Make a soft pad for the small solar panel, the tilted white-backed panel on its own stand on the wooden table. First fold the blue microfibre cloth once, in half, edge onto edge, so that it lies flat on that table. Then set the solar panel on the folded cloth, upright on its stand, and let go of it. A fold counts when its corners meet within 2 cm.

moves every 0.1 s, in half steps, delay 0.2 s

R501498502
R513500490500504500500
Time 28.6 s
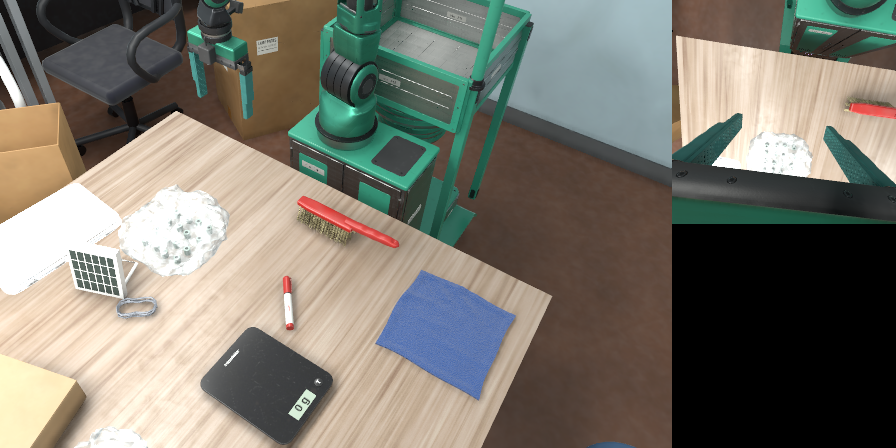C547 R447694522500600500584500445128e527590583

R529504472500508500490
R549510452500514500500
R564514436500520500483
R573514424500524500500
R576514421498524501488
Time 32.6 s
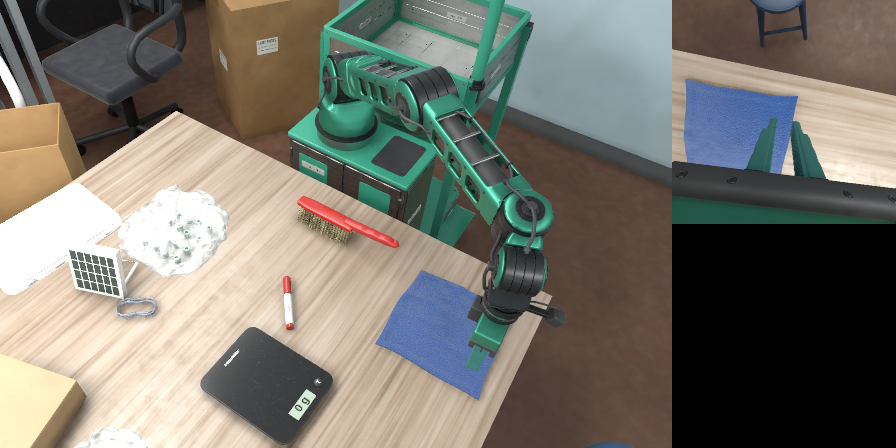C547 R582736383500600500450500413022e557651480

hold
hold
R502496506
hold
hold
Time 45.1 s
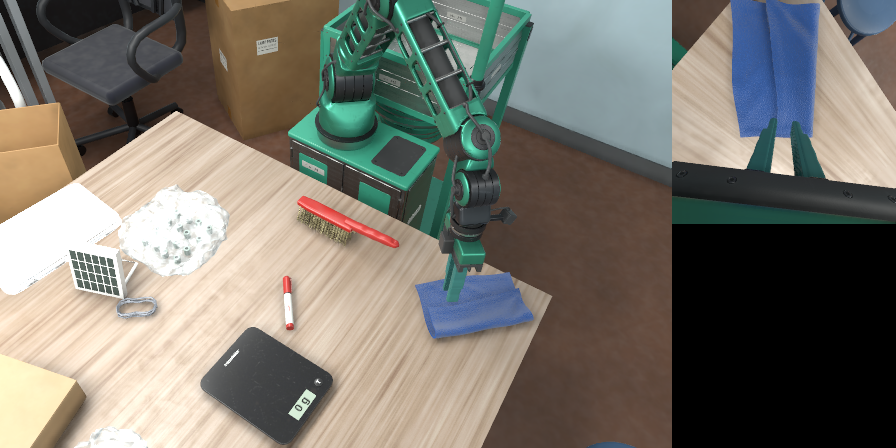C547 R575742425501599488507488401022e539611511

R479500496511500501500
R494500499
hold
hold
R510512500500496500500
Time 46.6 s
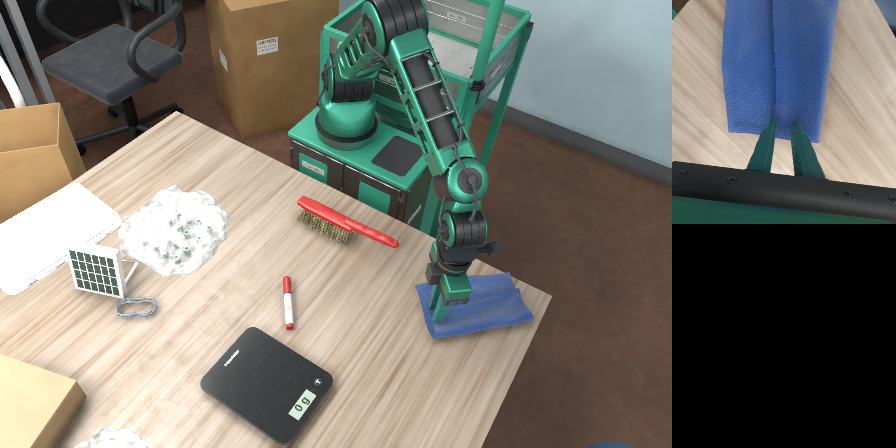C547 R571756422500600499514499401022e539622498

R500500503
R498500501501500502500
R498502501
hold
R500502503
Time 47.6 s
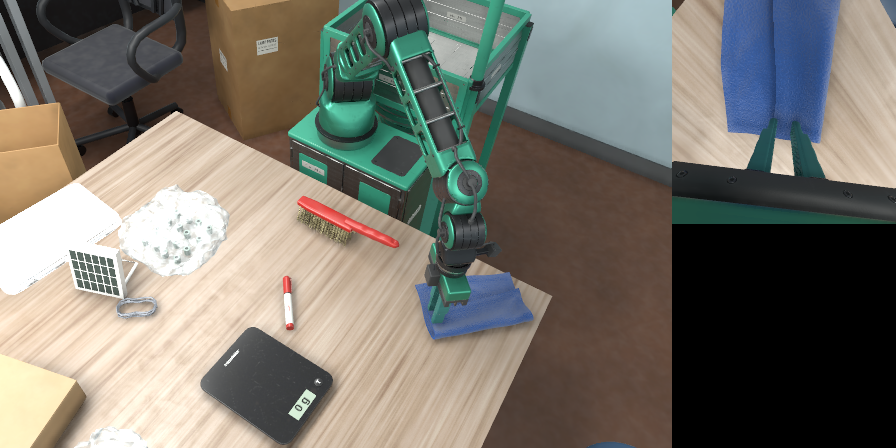C547 R571757422500600500514500401022e539622498

R501500504500500500490
R501500504500500500490
R501500504500500500490
R501500504
hold
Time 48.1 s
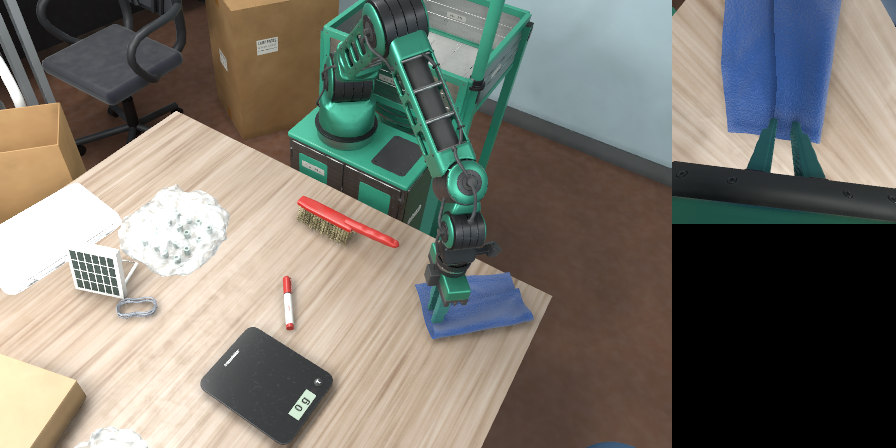C547 R571757422500600500514500401022e539622498

R501500504500500500494
R500500507500500500494
R500500507500500500494
hold
hold
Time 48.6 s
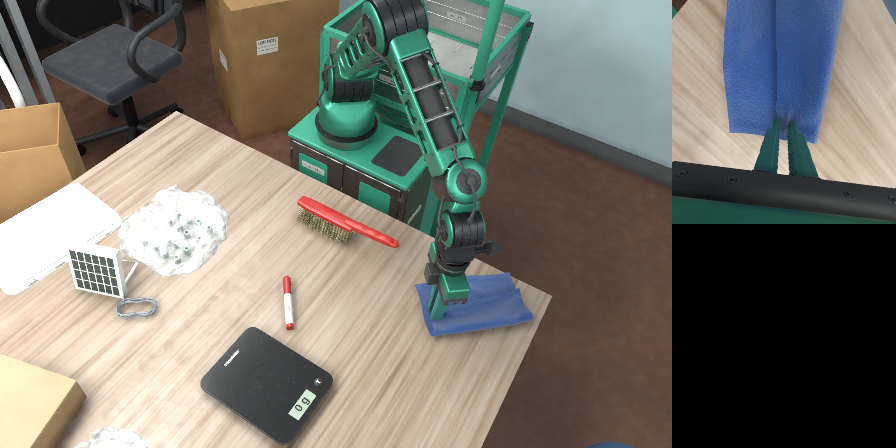C547 R571757423500600500514500401006e539622498

hold
hold
hold
hold
R499480511500498500500
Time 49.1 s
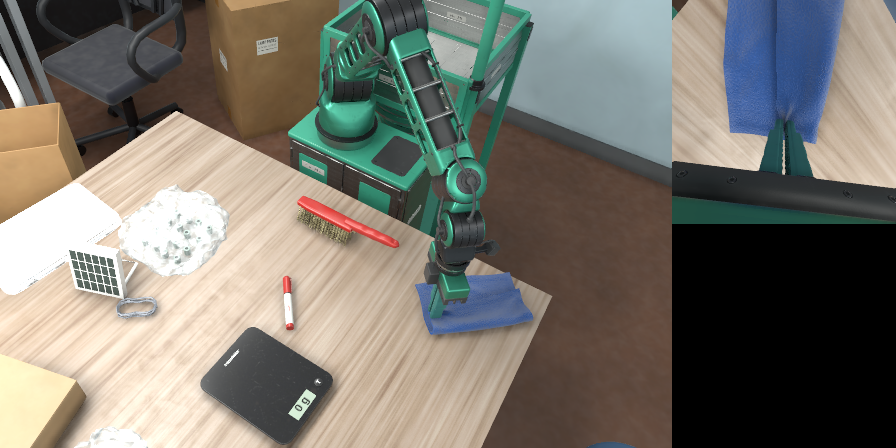C547 R571757423500600500514500401005e539622499

R497464525500494500500
R490466546500490500500
R483484563500490500500
R483498563500492500500
R489506549500492500500
R495508526
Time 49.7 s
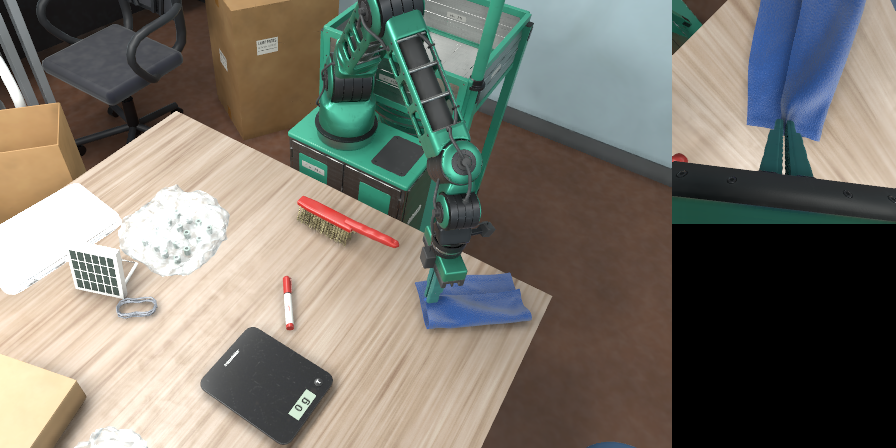C547 R568752432500600500520500402005e536615506

hold
hold
R501498502
R501498502501500502517
R501500502
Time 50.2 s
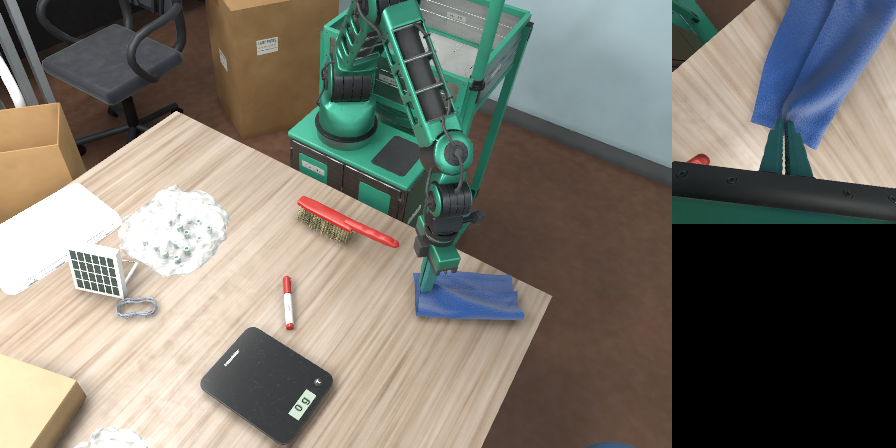C547 R566753438500600500523500403005e535612509

R501502502500500500500
R501502502
hold
R501500502
hold
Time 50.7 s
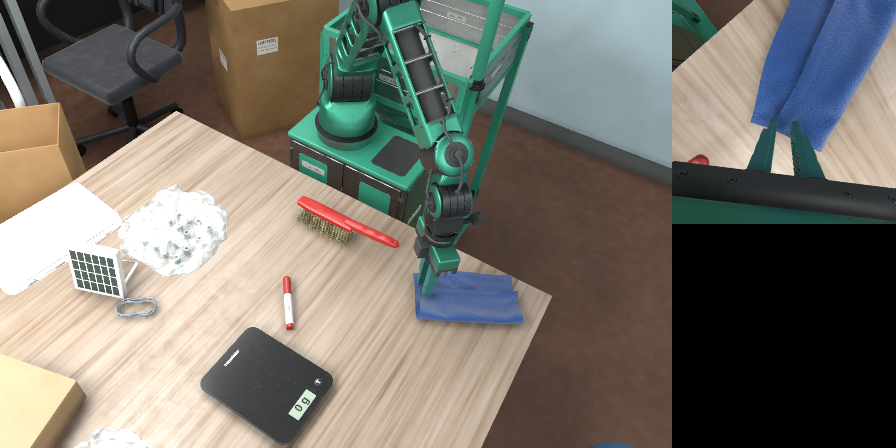C547 R566754438500600500523500403022e535612509

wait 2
R501478502
R506458501
R523446500500504500500
R543452497500510500500
R569466495500518500500
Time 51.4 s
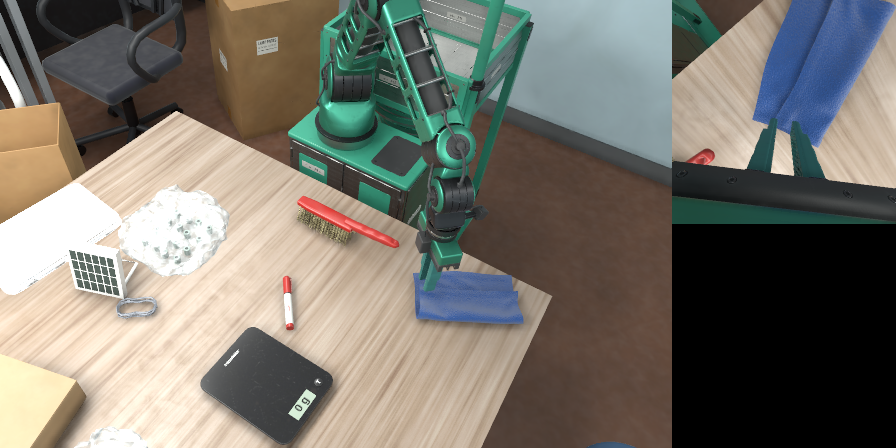C547 R567748438500600500523500403022e535611511

R588482493500522500500
R592492492500524500500
R585494492500522500500
R571496493500518500500
R552496495500512500500
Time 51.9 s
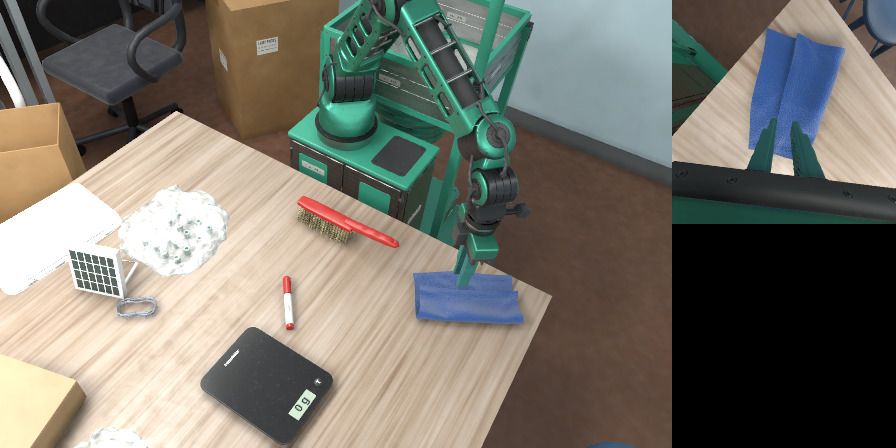C547 R587742436500600500505500400022e541612510

R529496498
R508498501499502498500
hold
hold
R504516499
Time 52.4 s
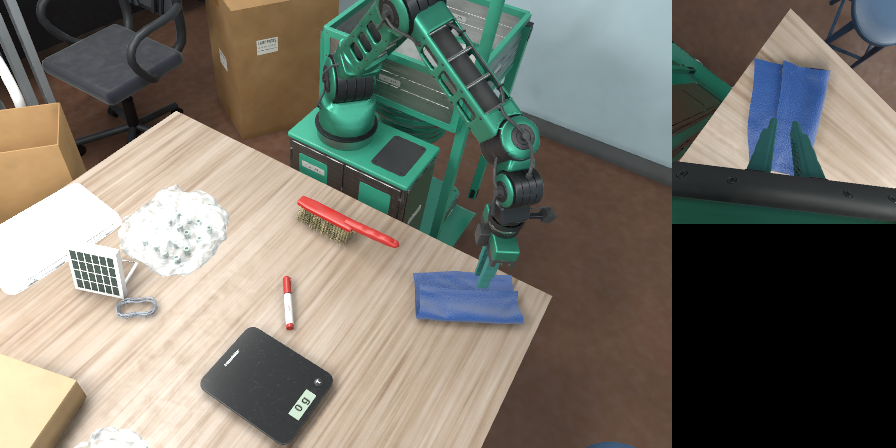C547 R595741436500600500497500400022e546616507

R508534497
R509552495501500502500
R508554497
R504552499
R503536500
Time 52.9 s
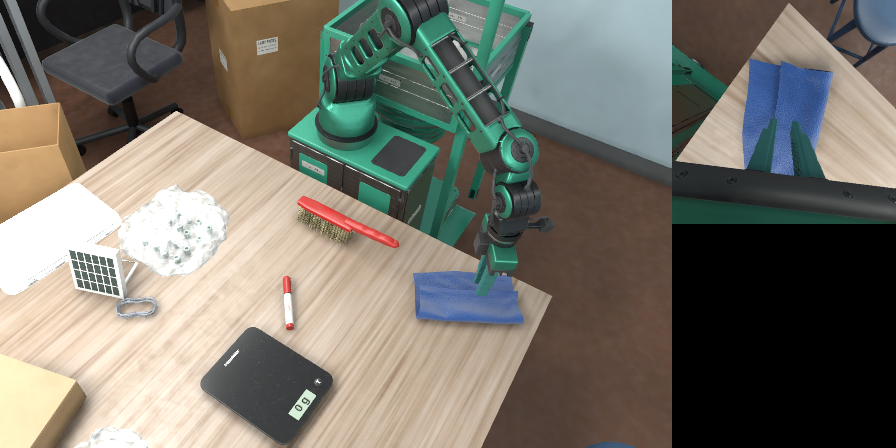C547 R597749435500600501497501400022e548619504

R502520503
hold
hold
hold
R501500502
hold
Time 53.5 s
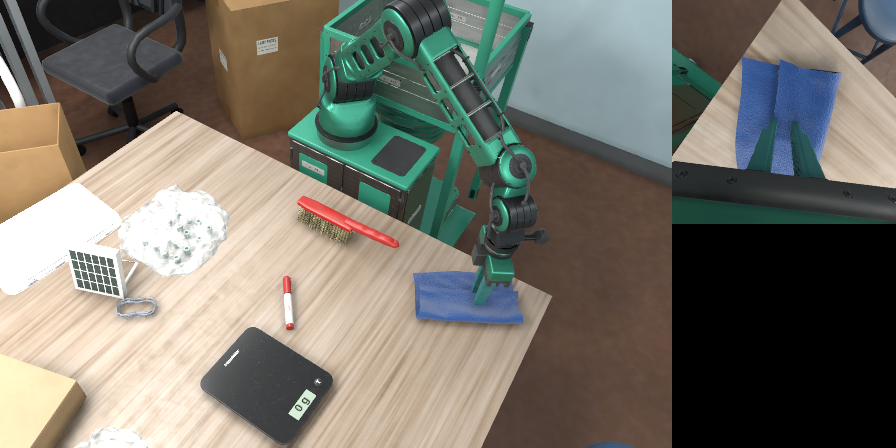C547 R597756435500600500497500400022e549623500

R501500502498502501500
R501500502
hold
R498500497
R494500492
R488500484
R488500481
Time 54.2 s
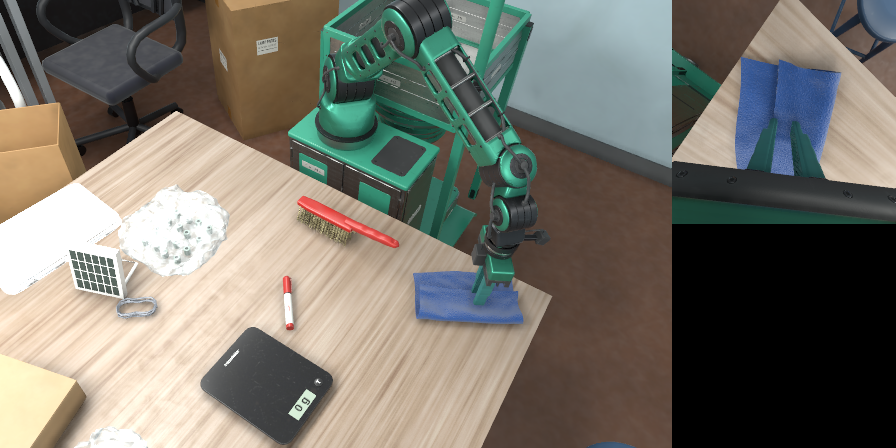C547 R597757434499600500497500400022e549623500

R493500488
R498500497
hold
hold
R501500502500500500490
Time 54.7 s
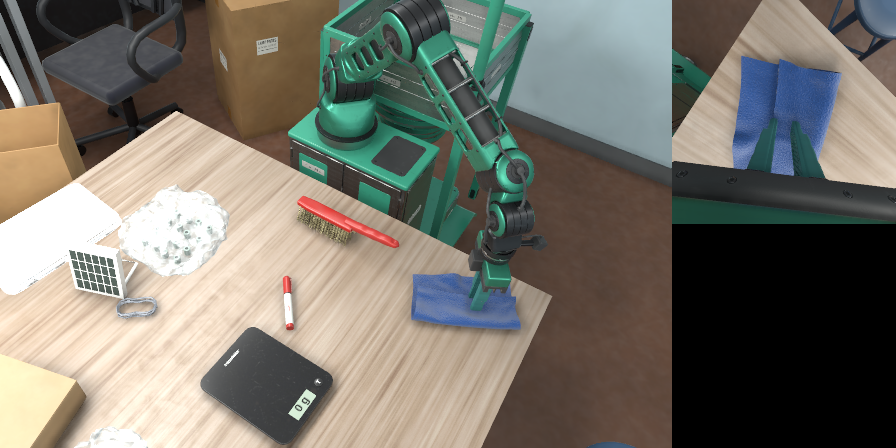C547 R595757431500600500497500400022e549624499

R504500502500500500490
R504500502500500500490
R506500501
hold
R504500502500500500494
R504500502499500498494
R506500501
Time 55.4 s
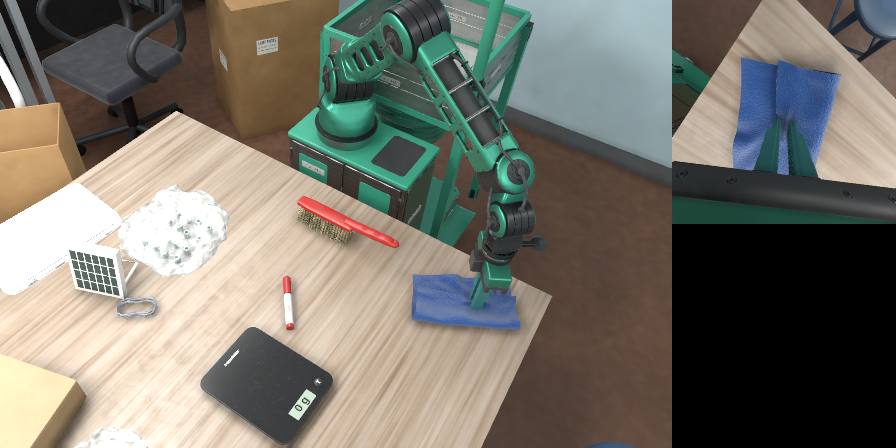C547 R595757431500600500496500400012e549624498

R504500502
hold
hold
R502480509
R501460517
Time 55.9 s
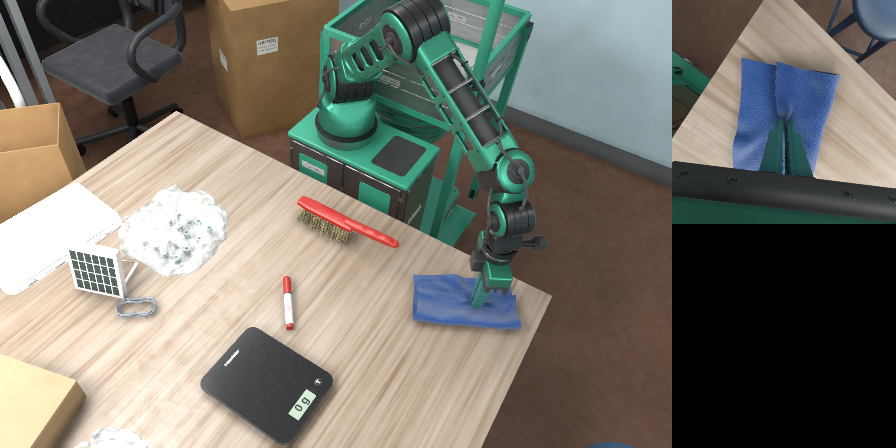C547 R596757431500600499496499400004e549624498

R501456537
R500466553
R501480557
R500492546
R499496528501500502500
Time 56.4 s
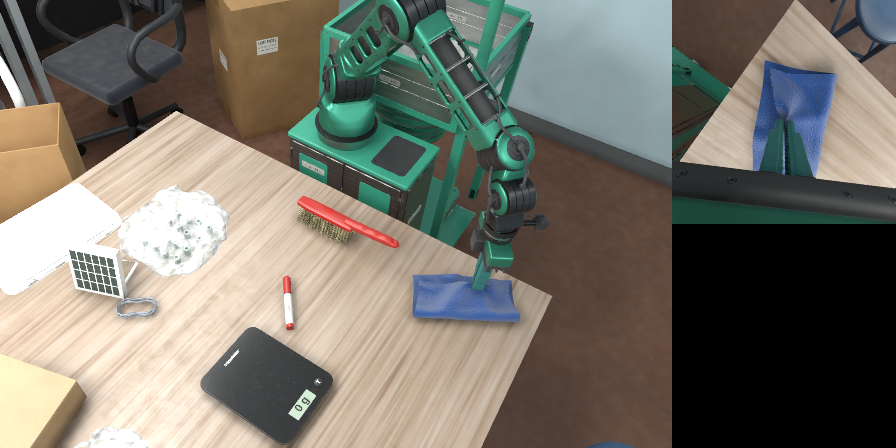C547 R596749439500600499497499400004e546618505

R501498512
hold
hold
hold
R500512500500504500500
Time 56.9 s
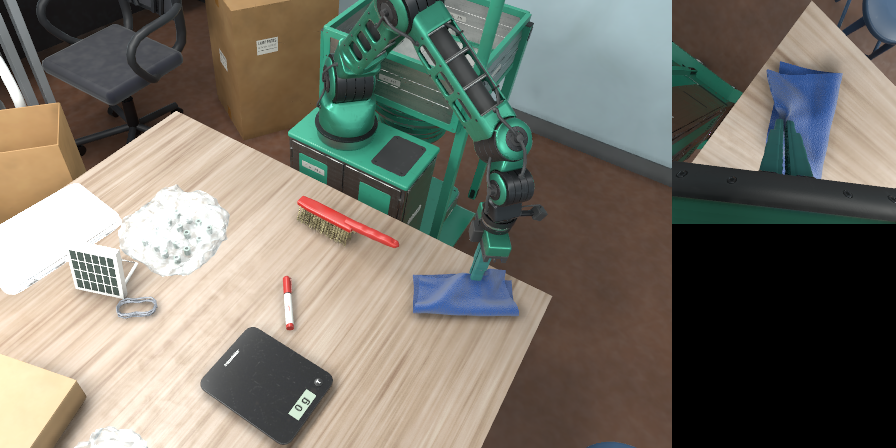C547 R595748444500600500497500400004e545615508

R498524501500508500500
R497530500500508500500
R497526500500508500500
R500516500
R501504502
hold
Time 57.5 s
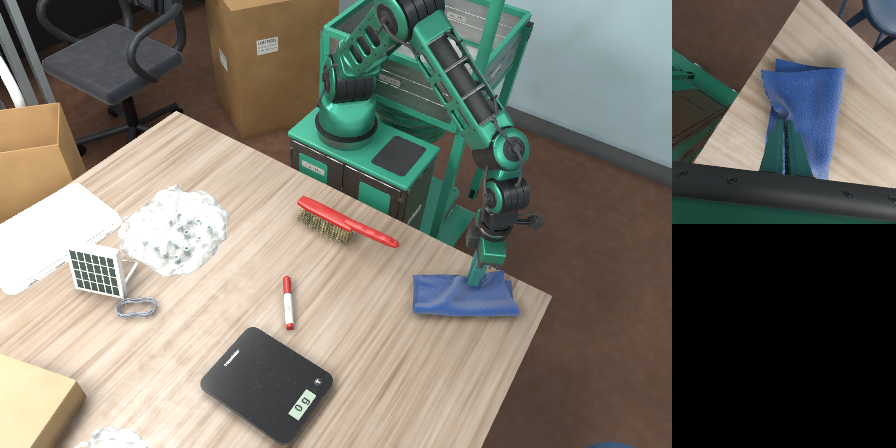C547 R595754443500600500491500400004e546617505

hold
hold
R504488499
R507478500
R512480493
R514492489
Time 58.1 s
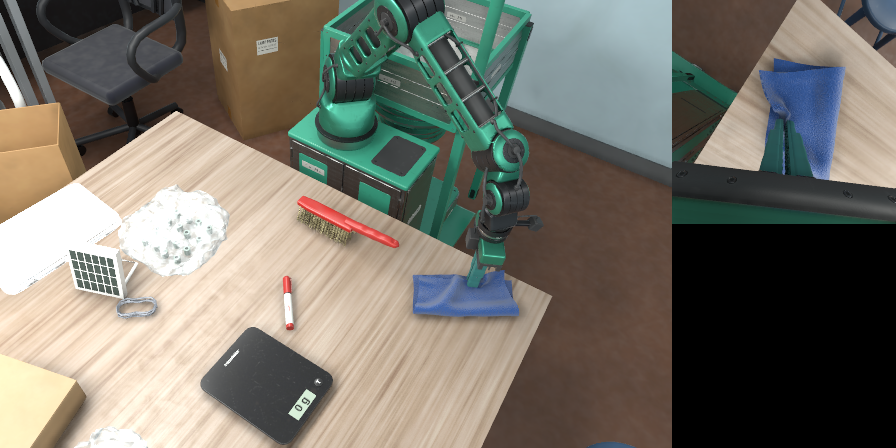C547 R595754443500600500490500400004e546618505

R511500491
hold
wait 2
R501500502500502500518
R501502502
R501502502500500500500
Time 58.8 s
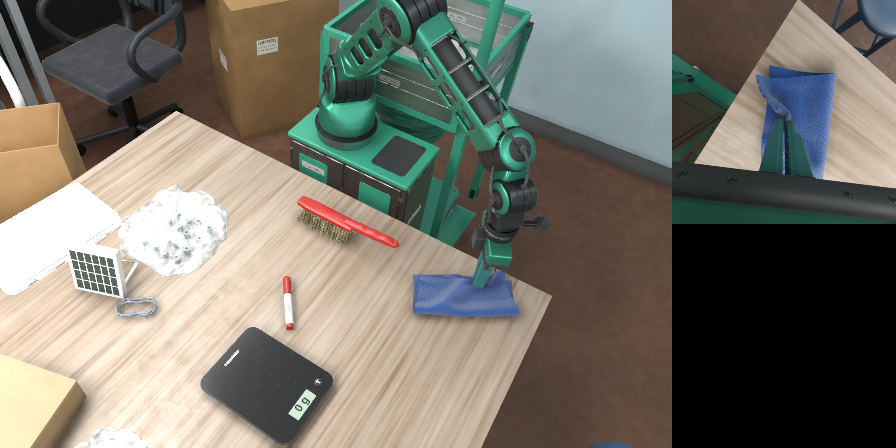C547 R597752441500600500490500400004e547618504

R501502502
hold
hold
hold
R501478502
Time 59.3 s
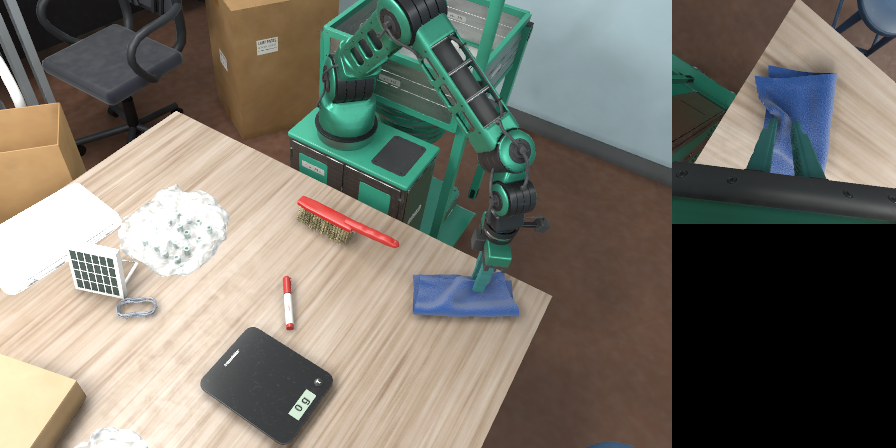C547 R597753441500600500490500401022e547619504

R502460503
R505462504500492500500
R508480504500484500500
R510490503500476500500
R510492503500468500500
R510494503500464500500
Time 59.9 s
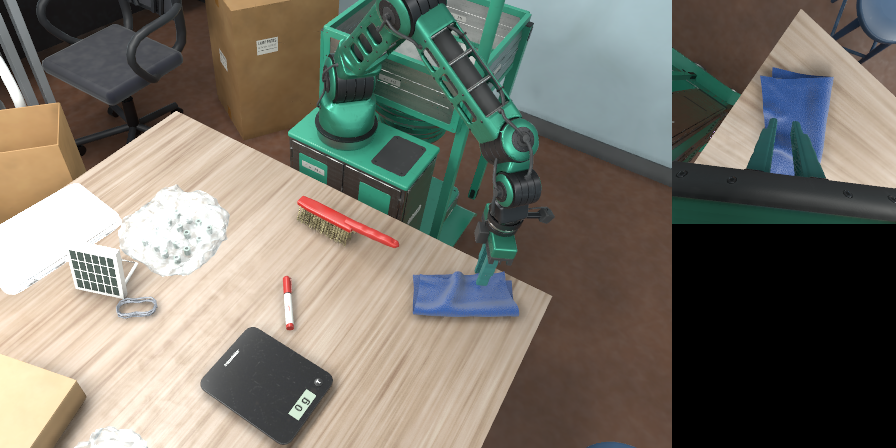C547 R598747441500600500496500400022e547616507

R508496504500464500500
R510496503500464500500
R510496503498464501500
R511496504498464501500
R512498506500462500500
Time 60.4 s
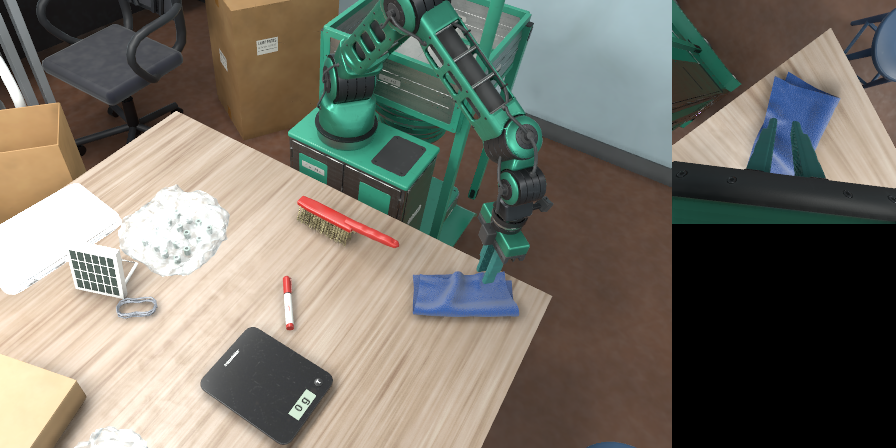C547 R600746442500600500527500404022e549615508

R511498501500464500500
R512496503500464500500
R511496504500464500500
R511498504500464500500
R512498506500464500500
